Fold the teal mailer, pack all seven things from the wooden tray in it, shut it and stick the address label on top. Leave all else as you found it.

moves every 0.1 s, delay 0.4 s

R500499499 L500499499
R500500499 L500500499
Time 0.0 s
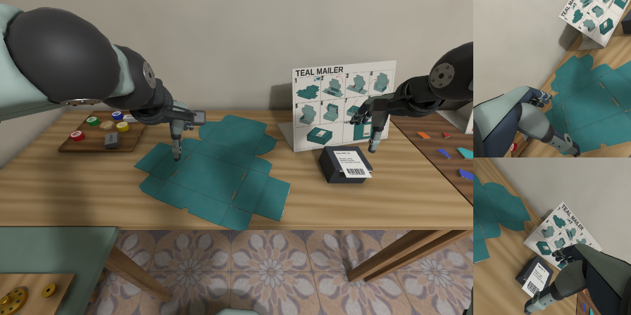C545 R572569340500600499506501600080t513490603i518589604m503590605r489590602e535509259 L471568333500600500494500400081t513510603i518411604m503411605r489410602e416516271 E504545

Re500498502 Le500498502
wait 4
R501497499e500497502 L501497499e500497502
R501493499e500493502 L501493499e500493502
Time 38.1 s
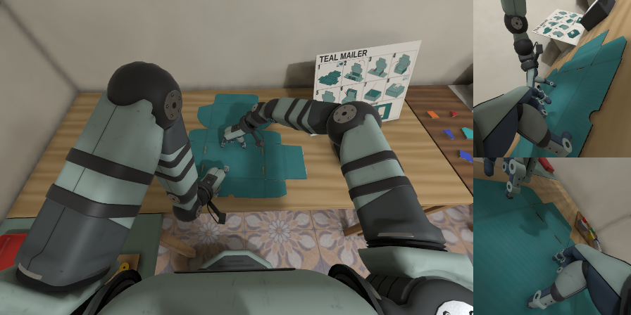C558 R496656362500600500400500506053t513495604i512585605m505537562r492533555e558571314 L487651323509597521461523411049t513502603i513418604m505463562r492466556e464541303 E499558

R525494506501516503500 L480495524500504500500
R526494506501517504500 L479495524501504499500
R526493506501517503500 L479494523502504499500
R527493506501518503500 L478494524502504499500
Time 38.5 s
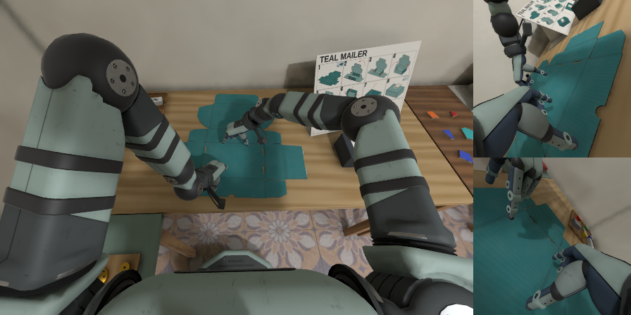C558 R500651364499600501401498517054t513494604i513585605m505537562r492534555e566567314 L484651328504599509457510410052t513504605i513417606m505463562r492466556e453536303 E499558

R527494505501518503500 L479494525502504499500
R527495506502517503500t500502500i500498500 L479495527502503499500
R528495508502517503500i500499500 L478496531502500499500
R530496508502517502500t500501500e521505490 L477497536502497499500
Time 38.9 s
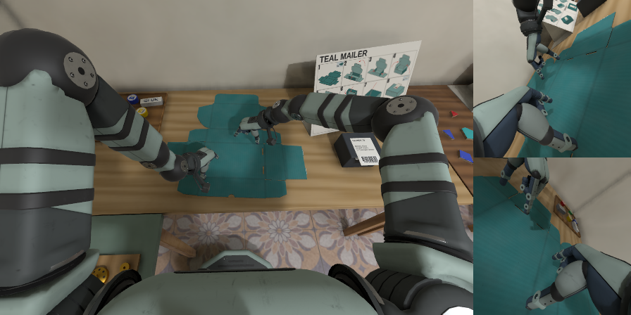C558 R512648367494600503409493542054t513494604i513585605m505537562r492534555e579565310 L474648339505599510452512413052t513505604i513417606m505463562r492466556e441536302 E499558

R531497509502516502500 L477497541502495499500
R533497510503517502500 L476497544502494499500
R532497509503517502500 L476497544502493499500
R532497509503517502500i500499500 L475498544502493499500
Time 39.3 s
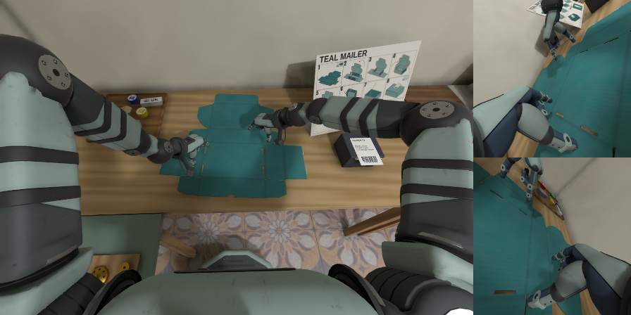C558 R526646371491599508426488566052t513496604i513583605m505537562r492534555e589565305 L463646354507599513450515414052t513505604i513417606m505463562r492466556e434539303 E499558

R531497510503516502500 L476498543503493499500
R528503509503514502500 L479504539503493499500
R519519504502510501500 L486518525502495499500
R510529501501506500500 L492529512
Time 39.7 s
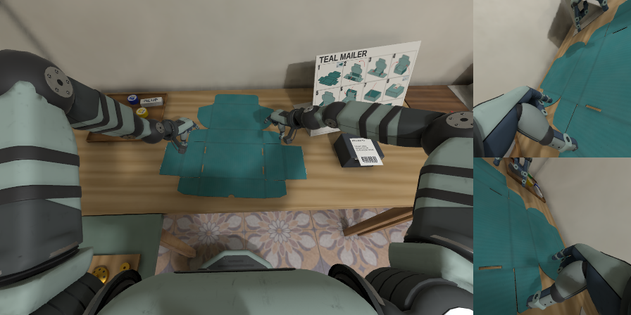C558 R540645376491598515446483583052t513495604i513583605m505537562r492534555e597566300 L453645374507598516459518411052t513505604i513417606m505463562r492466556e431545305 E499558

R504528500 L496528504
R500520498 L499520499
R500509498 L500509497
hold
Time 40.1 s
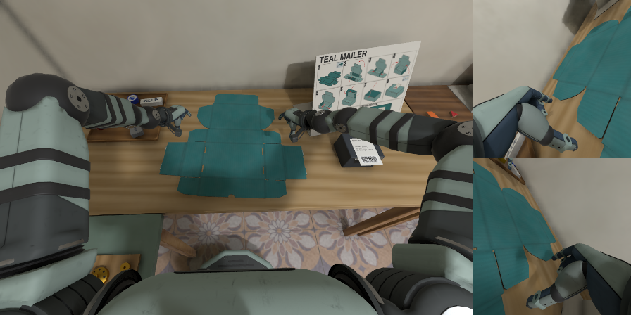C558 R549652379492598519461479590052t513495604i513582605m505537562r492534555e598571299 L446652386507598519465520408052t513505604i513417606m505463562r492466556e429558308 E499558

hold
Lt501500500
Le496505499
L500504498e487508498
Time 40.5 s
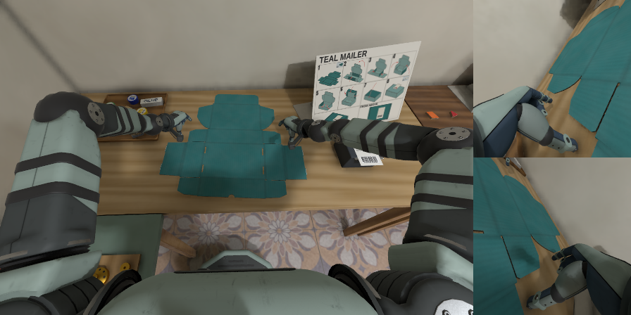C558 R549657380492598519461479590051t512496604i513582605m505537562r492534555e597574301 L446656387507598520465521408052t512504604i513417606m505463562r492466556e429563310 E499558

L501504498e480509495
Le477512494
Lt502499501e478513493
Rt500501500 Le480514493
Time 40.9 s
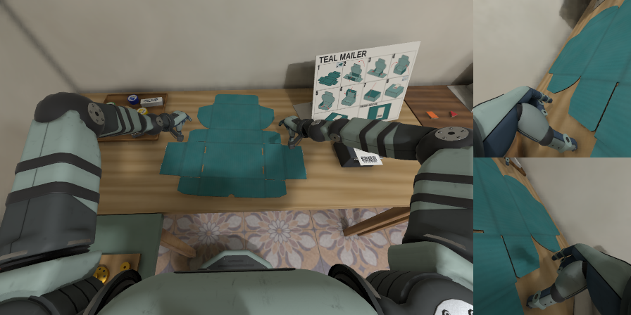C558 R549656380492598519461479590052t513495604i513582605m505537562r492534555e597574301 L446656387507598519465520408052t512505604i513417606m505463562r492466556e427563309 E499558

L500503498t502499501e482516494
Le484516494
Re501506499 L501503498t502499500e485518494
Rt500501501e501508499 Lt503499500e486519493
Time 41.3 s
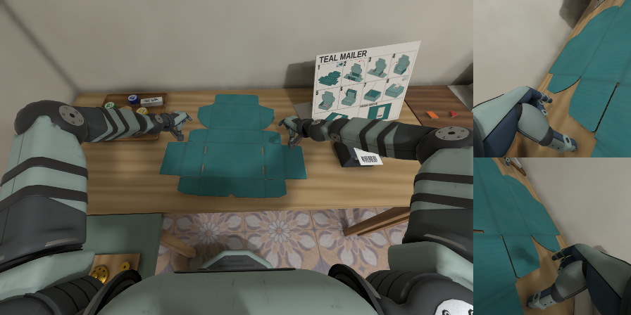C558 R549656380492598519461479590052t513495604i513582605m505537562r492534555e597573301 L446656387507598519466520408053t512505604i513417606m505463562r492466556e418566306 E499558

L501502498e488519493
Lt503498500e489518492
Rt499500500 Le491520493
L501502498501500500500e493519494
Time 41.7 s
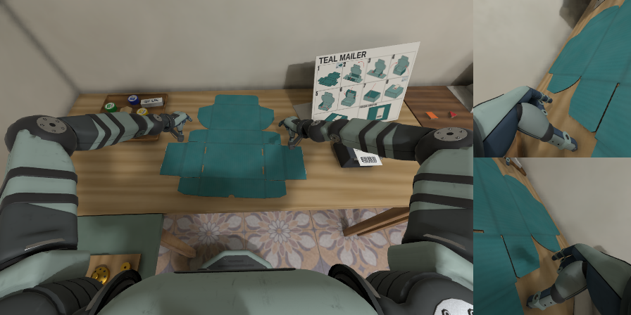C558 R549656380492598519461479590052t513495604i513582605m505537562r492534555e598574301 L446656387507598519466520408053t512505605i513417606m505463562r492466556e411572303 E499558

Rt500500499 Le497513497
L501502499
hold
Rt501501500
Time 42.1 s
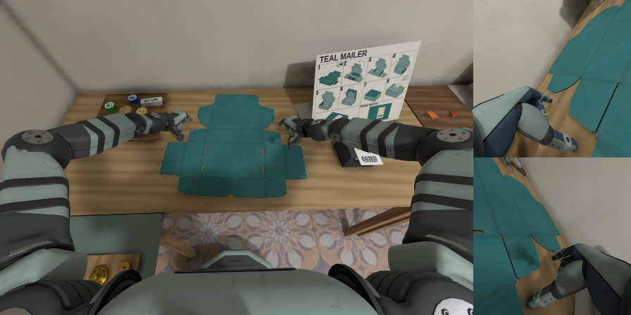C558 R549656380492598519461479590051t512496605i513582605m505537562r492534555e598574300 L446657387507598518466520408053t512505604i513417606m505463562r492466556e407579300 E499558

Rt500502501 Lt502497501
R499503496 L502502496
R498504492 L501501492501501500500
R498505488 L500501487t502498501
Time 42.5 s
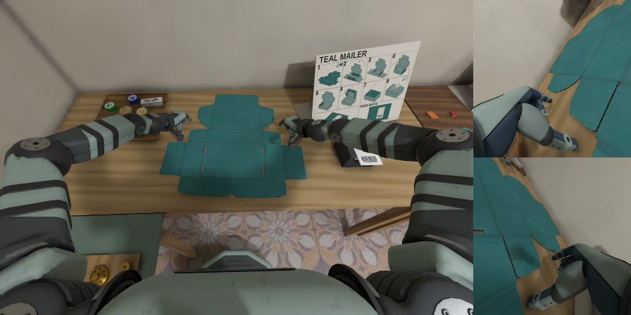C558 R549656380492598519461479590052t513495604i513582605m505537562r492534555e598574301 L446657387507598519466520408053t513505604i513417606m505463562r492466556e406580300 E499558

R498506485t503499500 L500502484502501499500
R499506484t504496499 L500502482t501502500
R499506484t505494499 L500502480t501504499
R499506484t505492499 L500502479t501506499
R499506484 L500502479t501507499
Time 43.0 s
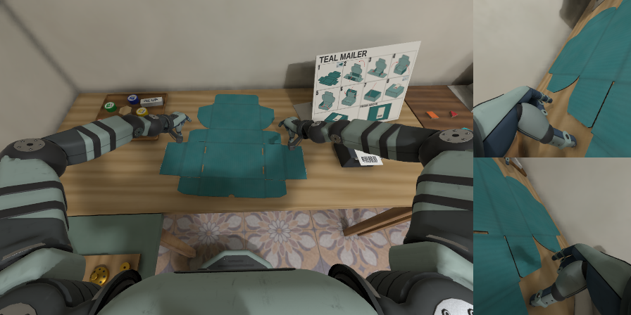C558 R549656377492598519461479590046t509501605i513582605m505537562r492534555e599574299 L446657384507598519466521408048t513500606i513417606m505463562r492466556e402579297 E499558

R500506484t506490499 L500502479t500507498
R500506484t507490498 L500502479t500506498
R500506484t507489498 L500502479t500506498
R500506484t507489498 L500502479
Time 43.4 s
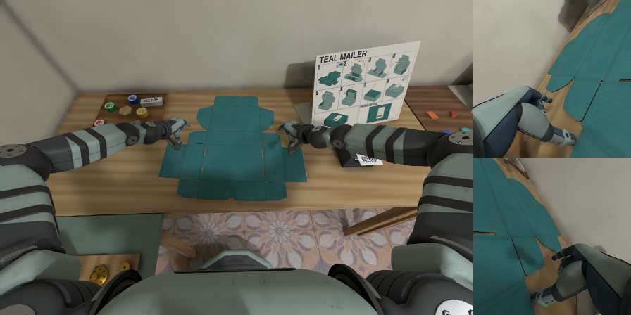C558 R548656372492598519461479590045t509502605i513582605m505537562r492534555e602573297 L445657376508598520465522409048t514501606i513417606m505463562r492466556e397578293 E499558

R500501487 L500497483
R500489493t504492498 L500484492e494494494
R498475500500499501500t502494498 L503472498t500497499e495490495
R493468500500496500500t497503501 L507468493t499491495i500504496
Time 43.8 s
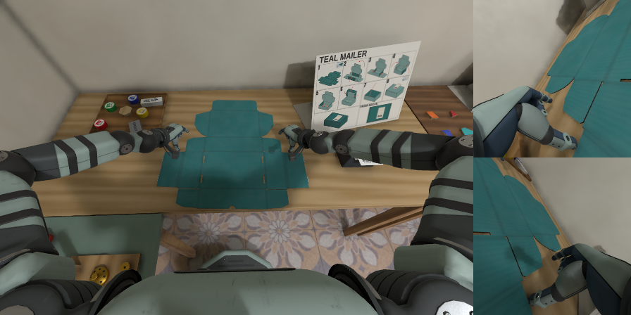C558 R548656366492598519461479590051t514496605i513582605m505537562r492534555e604573295 L445657367508598520465522409052t513504604i513417606m505463562r492466556e393577288 E499558

R487474498500492499500t496507502 L512475485t499487490i500507492
R479487497499487498500t496507502 L518489477499500501500t500487488i500509488
R473497498498483497500 L523500473t500494493i500508489
R472501499498482497500e483499515 L525505472t500496496i500503494
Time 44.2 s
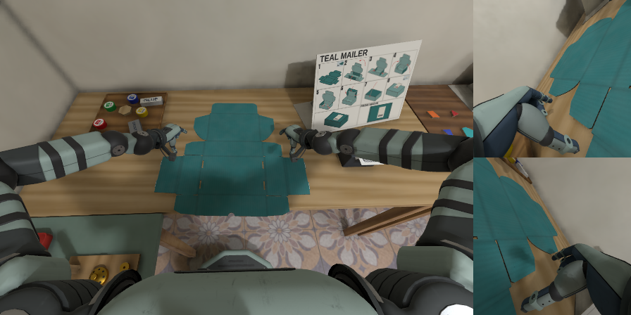C558 R547648365492598518458480589059t517488603i513582605m505537562r492534555e606568293 L446647364508598520465522409049t513503603i513419606m505463562r492466556e390573285 E499558

R472502499498482497500e482501515 L524505471i500502498
R472502497498482497500 L524504471t500499499i500499501r500500499
R472501497498482498500 L525504470499500500500t500501500i500500499r500501500
R472501498498482498500 L525504470i500500499
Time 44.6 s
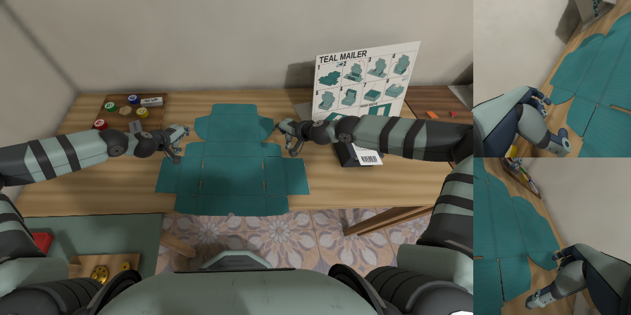C558 R536645364491599514438484577052t513495605i513582605m505537562r492534555e601565297 L456646353507598520465521409032t513491592i513431592m505463562r492466556e390572285 E499558

R472501498498483497500 L525504471r500500499e510507512
R472501498499483497500 L524505472m500500499e513508513
R471501498499482497500 L524504471499500500500e517507515
R472501498498482497500 L524504471e520506518
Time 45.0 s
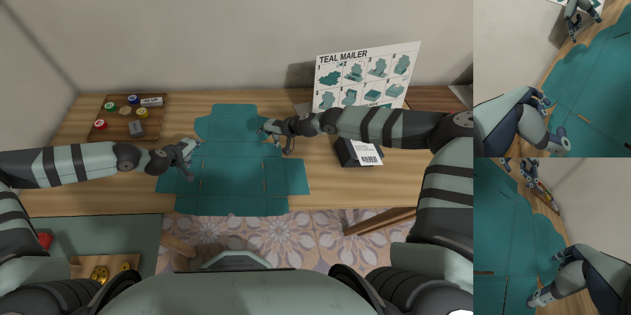C558 R525646364492599509421488560052t513495605i513582605m505537562r492534555e592564304 L465647342507598519465520408031t513490591i513430592m505463562r492466555e393573288 E499558

R472501498498483497500 L525505471e527507520
R472502497498483497500 L525505470499500501500e536509525
R474502497498484498500 L522504473
R479500498499486498500 L519503478
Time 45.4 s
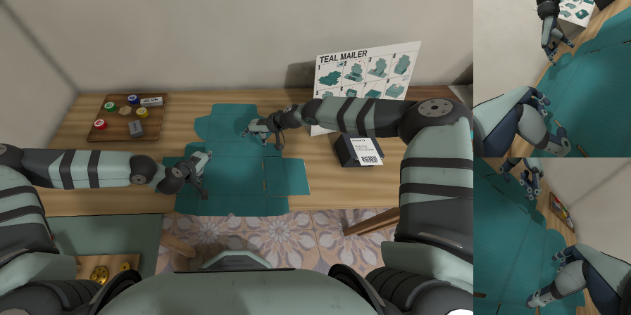C558 R513647363495600505407493537052t513495605i513582605m505537562r492534555e579564310 L476649330507598518465519408032t513491591i513430592m505463561r492466554e399576294 E499558

R482500498499489498500 L516503481e555506523
R484500498499490499500 L514502483e567489523
R491500498 L509500490e550485515
R497499499500498500500 L503499497500499501500e520492505
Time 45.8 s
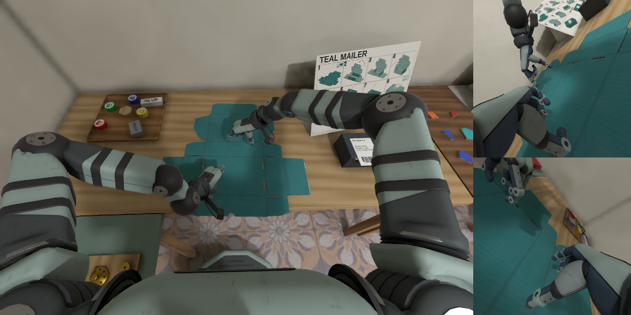C558 R501648362498600501401498513052t513495605i513582605m505537562r492534555e565565313 L486652318507598517465519408032t513491591i513430592m505463561r492466554e417581305 E499558

hold
hold
R500499499
hold
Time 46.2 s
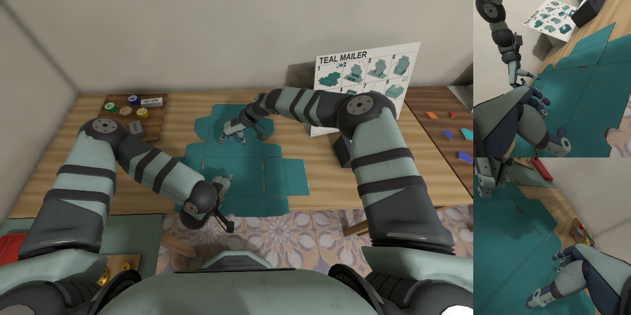C558 R495649361499600500400499501052t513495605i513582605m505537562r492534555e558567314 L491653313507598517465519408032t513491591i513430592m505463561r492466554e436578311 E499558

hold
R502500499
hold
hold
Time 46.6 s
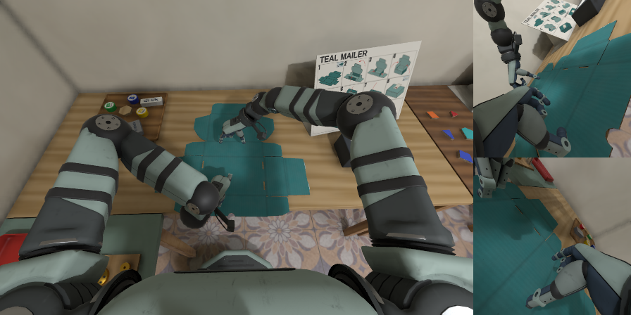C558 R495648362499600500400499501052t513495605i513582605m505537562r492534555e559566314 L491652313507598517465518408032t513491591i513430592m505463561r492466554e437577311 E499558

hold
B496500500
B484501500
B470501500
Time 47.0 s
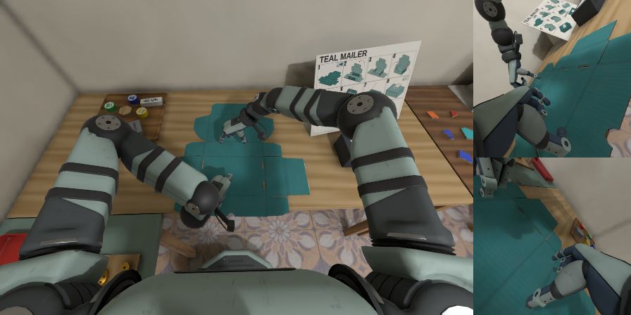C558 R496648362499600500400499501052t513495605i513582605m505537562r492534555e559566314 L491652313506598517465518408032t513491591i513430592m505463561r492466554e436577311 E499558

B464501500
B470501500
B485501500
hold
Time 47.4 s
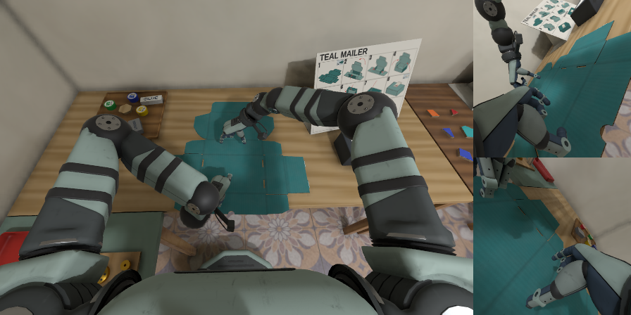C558 R496648360499600499400499501052t513495605i513582605m505537562r492534555e560565314 L490652312507598517465518408032t513491591i513430592m505463561r492466554e437577311 E499558

hold
hold
hold
hold
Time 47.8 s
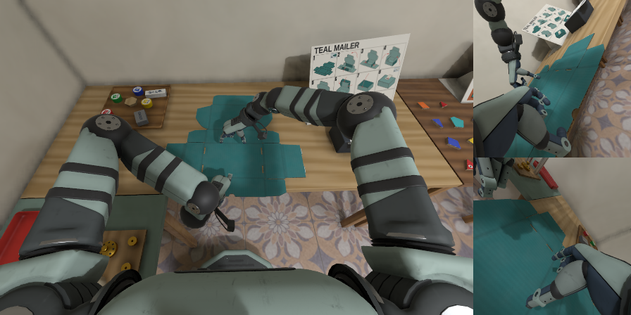C557 R496648363499600500400499501052t513495605i513582605m505537562r492534555e559567317 L491652315506598518465519408032t513491591i513430592m505463561r492466554e436577314 E499558

hold
hold
hold
hold
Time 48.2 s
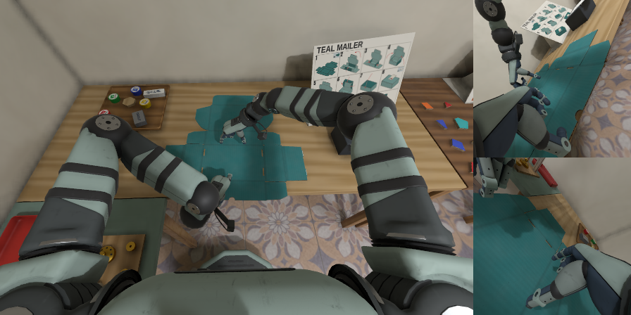C558 R496648362499600500400499501052t513495605i513582605m505537562r492534555e559566315 L491652314507598517465518408032t513491591i513430592m505463561r492466554e436577312 E499558

R500506497500501500500 L499505496500501500500
R500512496500502500500 L497510494500502500500
R499515497500502499500 L495512495500502500500e471496494
R498516498501503499500 L497512495500502500500e485481497
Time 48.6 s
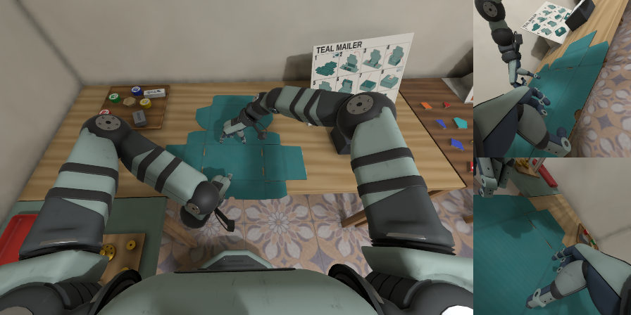C558 R495648362499600500400499501052t513495605i513582605m505537562r492534555e559566314 L491653313507598517465518408032t513491591i513430592m505463561r492466554e436577311 E499558

R499516498 L498511497500502499500e505467502
R501517497 L500512499502501499500e531465506
R502517498 L501512502503500498500e546470506
R502515498 L501506507503500498500e542475503
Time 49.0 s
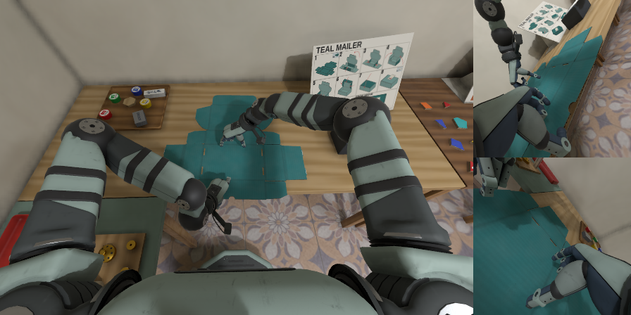C558 R495655361500600500400500504052t513495605i513582605m505537562r492534555e559570315 L489659312506598517463518409032t513491591i513430592m505463561r492466554e427576309 E499558

R501517498t499501500 L501501512502500498500e528483500
Ri499501500 L500499514t500499500e516486499
Rt499501500 L500499513501500499500e510491499
L500499508e505496499
